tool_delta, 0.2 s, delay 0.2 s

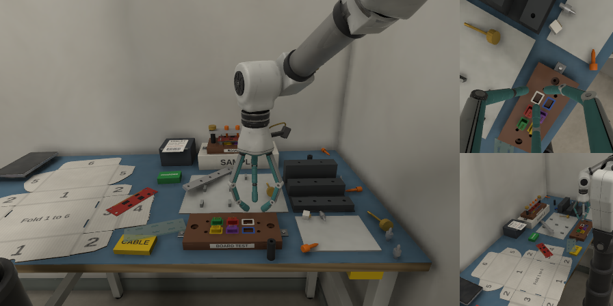R 48 371 524, 0 100 0, -6 -1 -100, 32, tips 0 -23 199, 19 11 200, -20 11 199. Base. Camera 435, -2 41 91, 100 4 0

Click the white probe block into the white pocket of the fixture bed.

R608481501501500504501t500500500i500500500m500500500 B500500500
